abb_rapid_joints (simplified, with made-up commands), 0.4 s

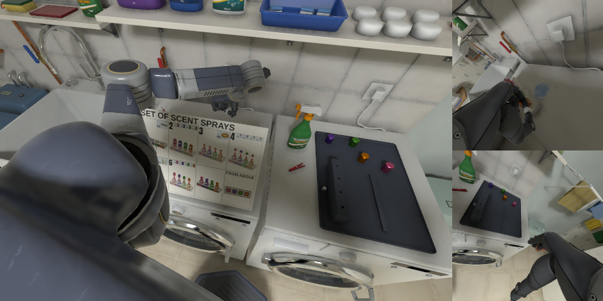R joints 96 49 -58 131 62 -101 11, 344 -342 255, 0 0 -100, 100 0 0, 96, tips 15 -12 123, 21 106 124, 4 106 125, -13 107 122, -28 104 102. L joints 51 85 -97 80 52 -97 112, 533 404 174, 0 0 -100, -13 -99 0, 2, tips 18 -34 106, 18 -57 108, 7 -45 63, -10 -43 56, -22 -42 51. Torso joints 671. Base. Head 39 52. Camera 91 48 675, 48 39 -79, 63 -78 0
T_ROB_R: MoveAbsJ [95.5,49.3,-57.7,131.5,61.7,-101.2,10.6], v10, fine, tool0;
T_ROB_R: g_MoveTo 96.0;
T_ROB_R: Set_thumb [15.0,-12.1,123.1];
T_ROB_R: Set_index [21.1,105.7,124.2];
T_ROB_R: Set_middle [4.0,106.3,125.3];
T_ROB_R: Set_ring [-12.5,106.7,121.6];
T_ROB_R: Set_little [-28.1,104.4,102.2];
T_ROB_L: MoveAbsJ [51.5,85.4,-96.5,80.0,52.5,-96.7,111.7], v10, fine, tool0;
T_ROB_L: g_MoveTo 1.9;
T_ROB_L: Set_thumb [17.6,-33.9,106.2];
T_ROB_L: Set_index [18.5,-56.6,108.2];
T_ROB_L: Set_middle [6.7,-45.0,62.6];
T_ROB_L: Set_ring [-9.8,-43.1,56.1];
T_ROB_L: Set_little [-21.8,-41.7,51.2];
Set_torso [670.8];
Set_base [0.0,0.0,0.0];
Set_head [39.0,51.9];

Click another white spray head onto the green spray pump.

T_ROB_R: MoveAbsJ [95.3,49.6,-57.4,131.4,62.0,-101.3,10.8], v10, fine, tool0;
T_ROB_R: Set_thumb [14.9,-12.0,123.1];
T_ROB_L: MoveAbsJ [59.4,83.8,-97.6,73.7,52.2,-96.3,114.0], v300, fine, tool0;
T_ROB_L: g_MoveTo 0.0;
T_ROB_L: Set_thumb [17.8,-41.0,103.0];
T_ROB_L: Set_index [20.5,-46.3,102.0];
T_ROB_L: Set_middle [6.7,-45.0,62.5];
T_ROB_L: Set_ring [-9.9,-43.4,56.0];
T_ROB_L: Set_little [-21.3,-41.3,51.5];
Set_torso [669.7];
Set_base [-0.1,0.2,0.0];
